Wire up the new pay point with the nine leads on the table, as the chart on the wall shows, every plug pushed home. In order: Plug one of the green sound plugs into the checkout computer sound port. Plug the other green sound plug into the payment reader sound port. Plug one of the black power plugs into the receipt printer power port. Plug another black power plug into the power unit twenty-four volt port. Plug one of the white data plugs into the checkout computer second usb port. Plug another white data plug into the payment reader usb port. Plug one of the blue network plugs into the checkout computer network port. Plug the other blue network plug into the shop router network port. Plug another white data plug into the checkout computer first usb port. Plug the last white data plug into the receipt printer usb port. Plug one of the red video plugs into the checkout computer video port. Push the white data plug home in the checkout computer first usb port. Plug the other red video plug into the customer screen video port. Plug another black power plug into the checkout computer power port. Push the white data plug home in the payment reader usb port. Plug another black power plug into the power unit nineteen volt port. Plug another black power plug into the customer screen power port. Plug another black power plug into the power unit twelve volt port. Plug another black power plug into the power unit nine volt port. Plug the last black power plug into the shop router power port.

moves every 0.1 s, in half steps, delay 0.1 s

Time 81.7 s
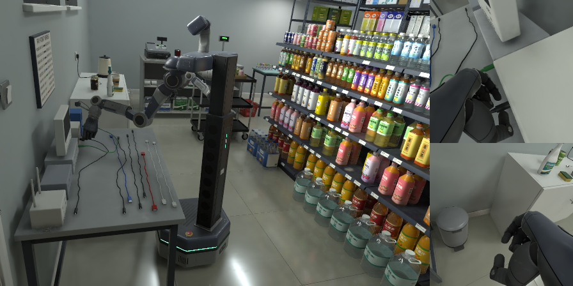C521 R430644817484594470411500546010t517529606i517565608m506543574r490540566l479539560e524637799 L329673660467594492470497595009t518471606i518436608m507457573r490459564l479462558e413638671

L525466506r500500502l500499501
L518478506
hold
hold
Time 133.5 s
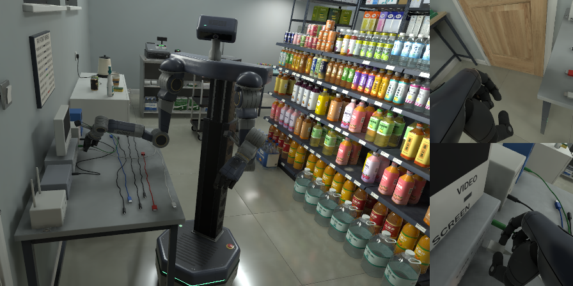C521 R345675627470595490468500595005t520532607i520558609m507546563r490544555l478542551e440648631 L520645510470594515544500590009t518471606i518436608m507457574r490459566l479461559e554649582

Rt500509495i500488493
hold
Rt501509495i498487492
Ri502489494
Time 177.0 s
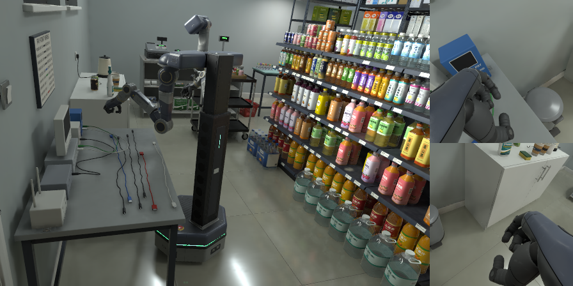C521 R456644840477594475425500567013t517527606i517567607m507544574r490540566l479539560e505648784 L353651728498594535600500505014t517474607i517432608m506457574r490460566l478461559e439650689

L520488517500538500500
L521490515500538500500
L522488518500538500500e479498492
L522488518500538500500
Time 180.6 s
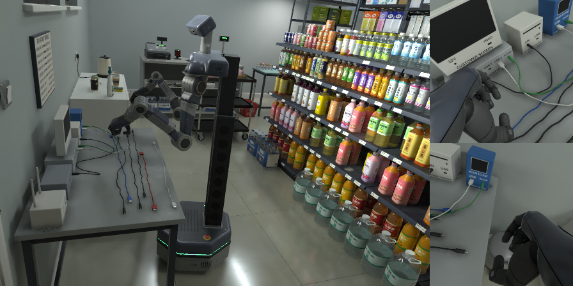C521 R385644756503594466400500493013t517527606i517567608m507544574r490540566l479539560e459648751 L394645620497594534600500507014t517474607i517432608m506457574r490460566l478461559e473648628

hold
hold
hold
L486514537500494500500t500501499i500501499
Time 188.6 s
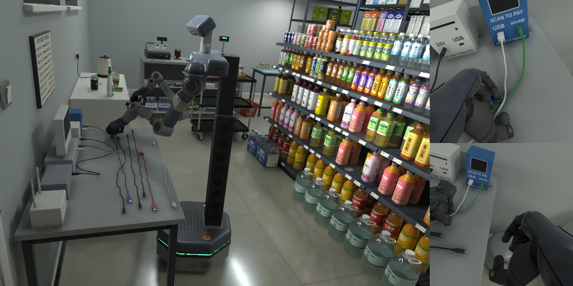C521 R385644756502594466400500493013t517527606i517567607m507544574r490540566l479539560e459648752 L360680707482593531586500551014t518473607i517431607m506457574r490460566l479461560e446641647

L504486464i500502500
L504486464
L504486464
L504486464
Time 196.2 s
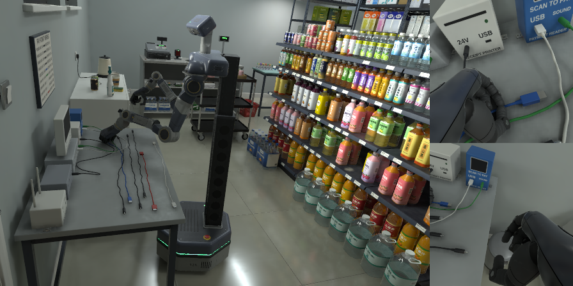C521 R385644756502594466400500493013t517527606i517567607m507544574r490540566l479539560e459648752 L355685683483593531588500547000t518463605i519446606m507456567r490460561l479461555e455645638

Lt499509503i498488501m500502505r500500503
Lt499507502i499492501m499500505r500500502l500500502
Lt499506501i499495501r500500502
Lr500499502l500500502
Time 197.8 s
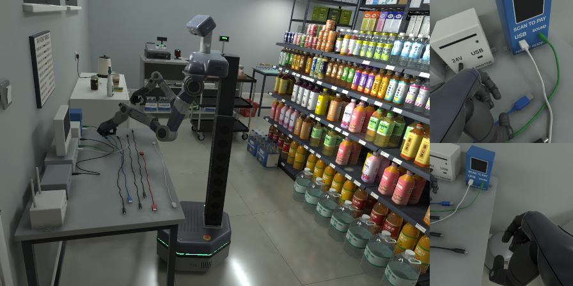C521 R385644756502594466400500493013t517527606i517567608m507544574r490540566l479539560e459648752 L354676688487593534593500538013t517473606i517433608m506457574r490460566l478461559e451643638

L486526529500470500500
L489524526499472502500
L493526517499482502500
L498528506500492500500
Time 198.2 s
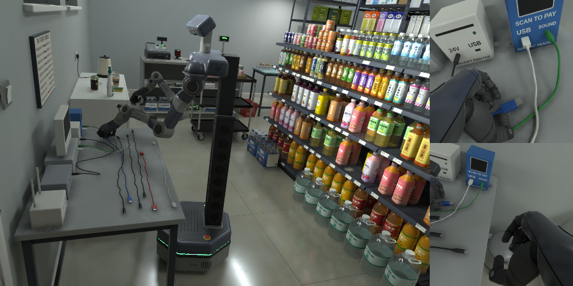C521 R384644756503594466400500493013t517527606i517567608m507544574r490540566l479539560e459648752 L351682694480593530584500554013t517473606i517433608m506457574r490460566l478461559e446640644

L503524500
L503518500
hold
Lt500496501i500504501
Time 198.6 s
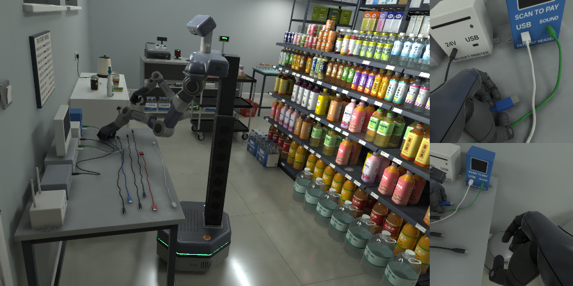C521 R385644756502594466400500493013t517527606i517567607m507544574r490540566l479539560e459648752 L351685694480593530583500555013t517473605i518433607m506457574r490460566l478461559e446640645

hold
Lt500496501i500505501
L504516498i501505500
Lt500497500i501505500
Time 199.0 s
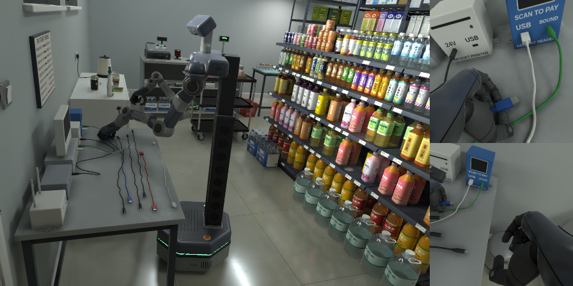C521 R385644756502594466400500493013t517527606i517567607m507544574r490540566l479539560e459648752 L350685694480593530583500555008t518470606i518438608m506457574r490460566l478461559e446640645

Li500505500
Lt499497501i500504501
Lt499499501i499499501
L505514496t500493498i501506497m500499499r500500499l501500499
Lt501485494i503513493m500500497r500500497l501500497
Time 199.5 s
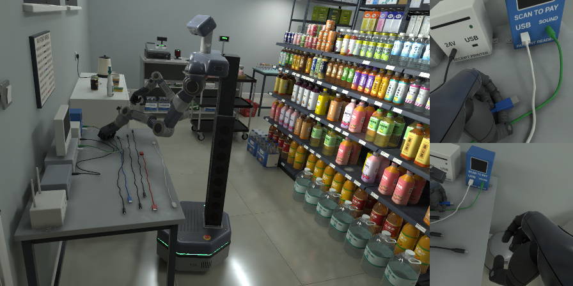C521 R385644756502594466400500493013t517527606i517567607m507544574r490540566l479539560e459648752 L350685695480593530583500555004t518468606i518441607m506457574r490460566l478461559e446640645

Lt502481490i504518489
L504506498m500500497r500500497
L504496498t501481490i503519489m500500497r500500497l501499498e496498492
L504480498t501481489m500500497l501499498
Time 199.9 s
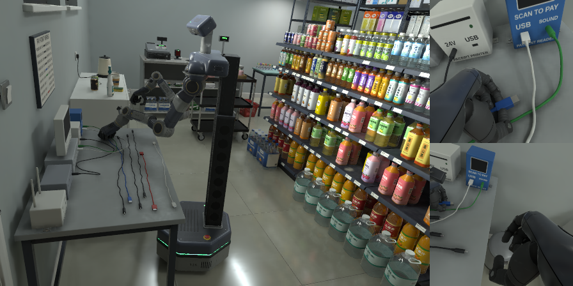C521 R385644756502594466400500493013t517527606i517567608m507544574r490540566l479539560e459648752 L351685695480593530583500555003t519467606i518441607m506457571r490460562l479461556e445640645

L502460497t501480489i504519488m500500497r500500497l500499498
L504444498t500484491i503516490m500500497r500500497l500500498
L504442498t500488494i503512493m500500497l500500498
L501464498t500491495i502510494m500500497r500499497l500499498
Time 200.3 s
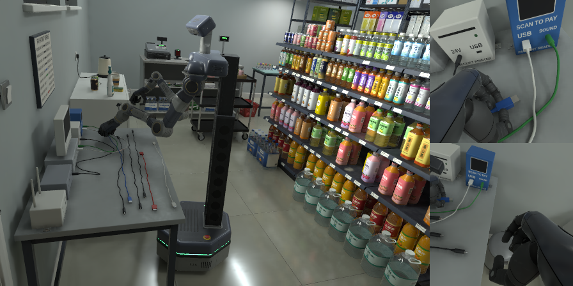C521 R385644756502594466400500493013t517527606i517567607m507544574r490540566l479539560e459648752 L351676694480593530583500555002t518467607i519442609m506457567r490460559l479460553e444639644

L501488498m500500497l500499498
Lm500499498
Li499510494r499499499l500499499
L503496492500498500500
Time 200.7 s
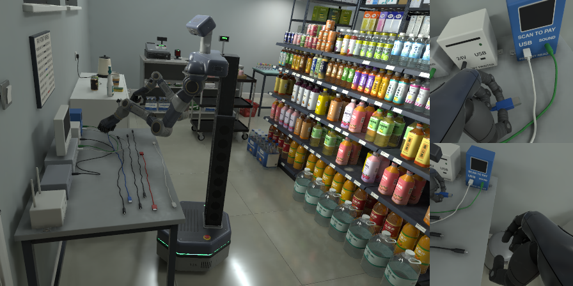C521 R384644756503594466400500493013t517527606i517567607m507544574r490540566l479539560e459648752 L351673694480593530583500555003t518467606i520442609m506456563r490459557l479459551e444639644

L511484461500486500500
L521472426500474500500m500499499r500498499
L525470410500468500500t501490495
L525476407500468500500t501488494i502513493r500499500
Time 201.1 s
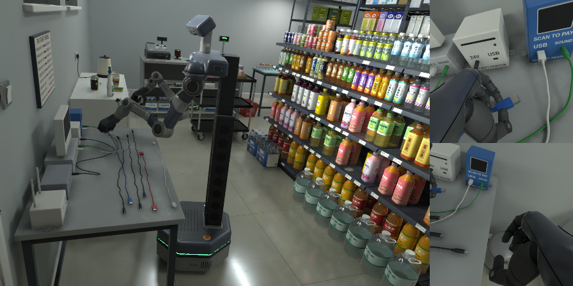C521 R384644756503594466400500493013t517527606i517567608m507544574r490540566l479539560e459648752 L353669684477593527575500566003t518467607i518442609m506455563r490457556l478458551e448642641

L525486404500468500500t501486492i503514491
L525494404498466499500t502484491i504516490
L525498404498466499500t502482490i504518488
L525500404498468499500t502480488i504519487
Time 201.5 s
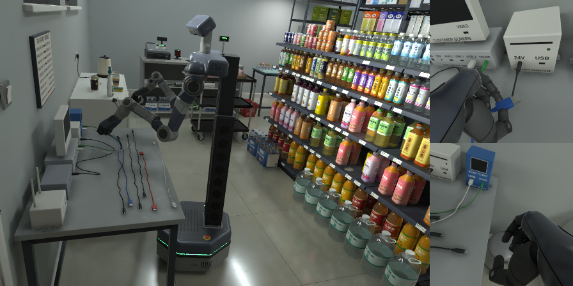C521 R385644756503594466400500493013t517527606i517567607m507544574r490540566l479539560e459648752 L358666663471594520557500582003t519467607i518442608m506455562r490457556l478458551e455645638

L525500404498468499500t502482489i504518488e519506484
L525498404500466500500t501486492i503514491r500499499
L525500404501466498500t501491495i502510494m500500499l500500499
L526500405500466497500
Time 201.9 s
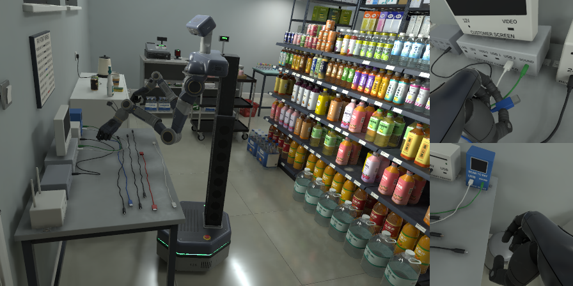C521 R384644756502594466400500493013t517527606i517567607m507544574r490540566l479539560e459648752 L363666641467594513534499594003t519467607i518442608m506455562r490457556l478458551e460646636

L525500404498466499500t500491495
L523500406498468499500t500490495i501511494m500500501l500500501
L525498404498468499500t500491495i501510494
L525498404500468500500
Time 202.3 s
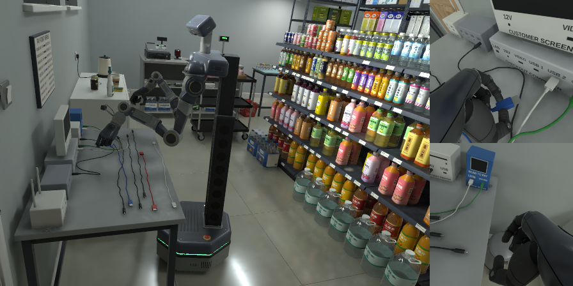C521 R384644756502594466400500493013t517527606i517567607m507544574r490540566l479539560e459648752 L368666620466594504510499599004t519467607i518442609m506455562r490456555l478458550e461647634

L525502404500468500500
L525504407498468499500
L522508412498468499500
L514516422498466499500
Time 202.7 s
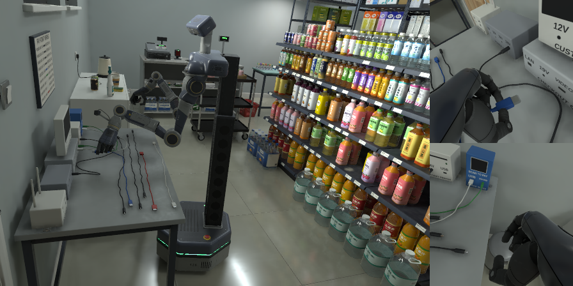C521 R385644756502594466400500493013t517527606i517567608m507544574r490540566l479539560e459648752 L373667599467594496485500599003t519467607i519442608m506455563r490456555l478458551e460646632

L502530442498466499500
L491538464498470499500
L492524484500482500500t500490495i501511494r500501500
L498506496t501488494i502513492e491494491
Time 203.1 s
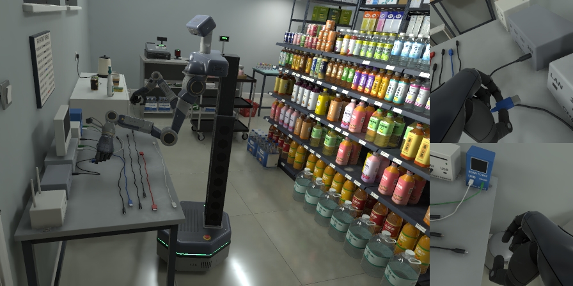C521 R384644756502594466400500493013t517527606i517567607m507544574r490540566l479539560e459648752 L373674587470595488463500593003t519467607i519442608m506455563r490456555l478458551e454644630

Lt501489494i502512493l501500500
Lt500491495i502510494
hold
hold
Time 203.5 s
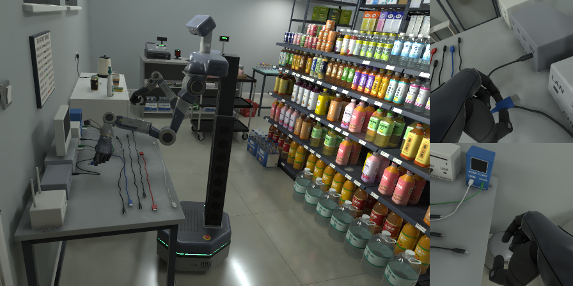C521 R385644756502594466400500493013t517527606i517567607m507544574r490540566l479539560e459648752 L373674587470594488462500593004t519467607i518442608m506455563r490457555l478458551e454643629

hold
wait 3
L477504494496512502500
L456506486493522503500
L451506482493522503500t500490495i502511494
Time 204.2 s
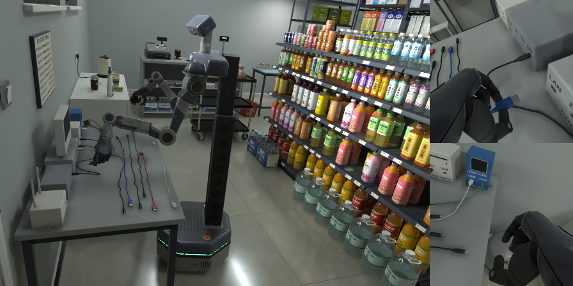C521 R385644756502594466400500493013t517527606i517567608m507544574r490540566l479539560e459648752 L369675586468594488468502595004t519467607i518442608m506455563r490457555l478458551e453643629

L457504484496518502500t500488493i503513492
L467502488499512502500t500486492i503514491
L477498491t501484491i504516490
L489498495t500488494i503512493r500499500
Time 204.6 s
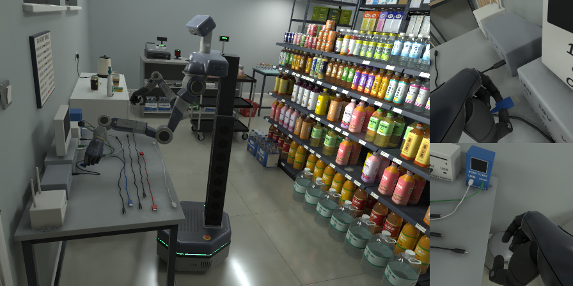C521 R384644756502594466400500493013t517527606i517567608m507544574r490540566l479539560e459648752 L360676583466594489479504598004t519467607i518442608m506455563r490457555l478458551e449640627

L496498499499500502500t500491495i502510494
L502498501
hold
hold
